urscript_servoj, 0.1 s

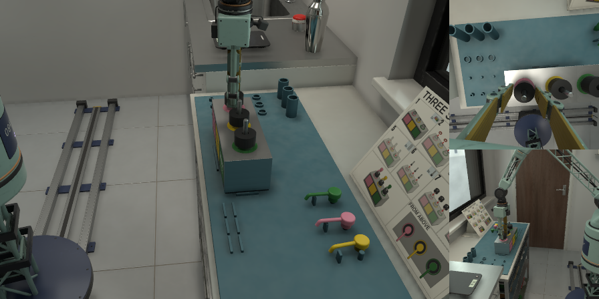R joints 8 43 108 1 29 15, 770 -98 165, 0 1 -100, -39 -92 -1, 65. Torso joints 224. Base. Camera 413 -1088 716, 26 77 -58, 95 -31 0
servoj([0.1355, 0.7567, 1.8820, 0.0150, 0.4991, 0.2572])
rq_move(161)
set_torso([0.224])
set_base([0.000, 0.000, 0.0000])

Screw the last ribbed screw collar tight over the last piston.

servoj([0.1338, 0.7576, 1.8794, 0.0062, 0.5036, -0.0840])
